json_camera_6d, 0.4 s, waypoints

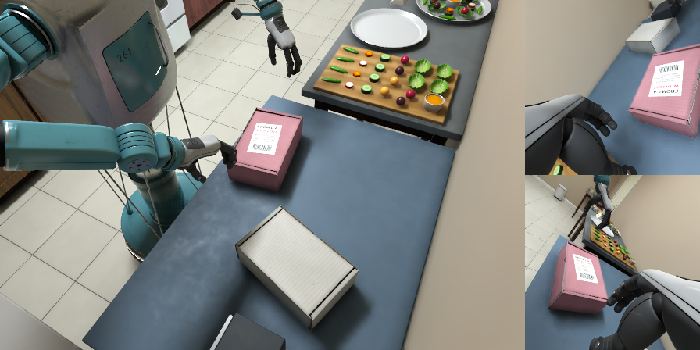R -109 -12 809, 19 53 83, 80 -57 18, 50, tips 15 14 125, 22 80 126, 4 80 125. L 57 -316 1040, 5 62 78, -63 -59 51, 59, tips 15 -10 124, 21 -84 126, 4 -83 125. Base. Camera 790, -5 -62 -78
{"right": {"position": [-0.109, -0.012, 0.809], "rotation": [-0.565, -0.629, 0.534, 0.802, -0.570, 0.178], "gripper": 0.050, "thumb": [0.015, 0.014, 0.125], "index": [0.022, 0.080, 0.126], "middle": [0.004, 0.080, 0.125]}, "left": {"position": [0.057, -0.316, 1.040], "rotation": [-0.775, 0.517, -0.362, -0.630, -0.588, 0.507], "gripper": 0.059, "thumb": [0.015, -0.010, 0.124], "index": [0.021, -0.084, 0.126], "middle": [0.004, -0.083, 0.125]}, "base": [0.000, 0.000, 0.000]}

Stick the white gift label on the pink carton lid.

{"done": true}
